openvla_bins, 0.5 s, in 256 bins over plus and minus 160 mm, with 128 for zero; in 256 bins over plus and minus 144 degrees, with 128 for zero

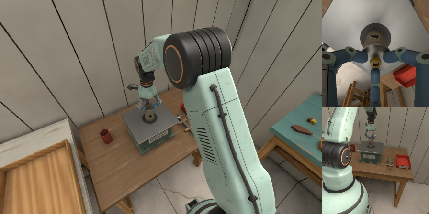R -65 -4 774, 0 69 72, 66 -54 52, 29, tips 0 -22 132, 19 12 133, -20 11 133. Base. Camera 820, 0 -69 -73

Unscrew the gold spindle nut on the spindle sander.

128 128 128 128 163 165 52 128 128 128 128 128 128 128 128 128 128 128 128
